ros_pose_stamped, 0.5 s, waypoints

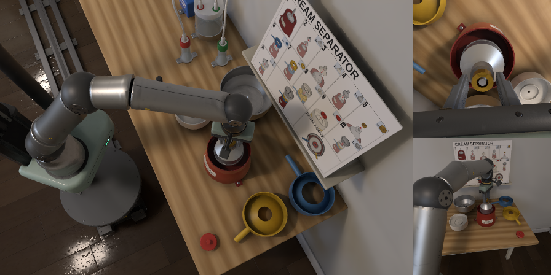R 604 167 993, 0 0 -100, -99 -11 0, 41. Base. Camera 647 -172 1934, -11 33 -94, 95 31 -1
pose: {position: {x: 0.6042, y: 0.1665, z: 0.9927}, orientation: {x: -0.746, y: 0.665, z: 0.001, w: 0.001}}
gripper: {position: 0.0413}
base: {forward: 0.0000, left: 0.0000, turn_left: 0.000}

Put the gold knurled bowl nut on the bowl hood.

pose: {position: {x: 0.6047, y: 0.1669, z: 0.9925}, orientation: {x: -0.706, y: 0.709, z: 0.002, w: 0.000}}
gripper: {position: 0.0002}
base: {forward: -0.0001, left: 0.0001, turn_left: 0.000}
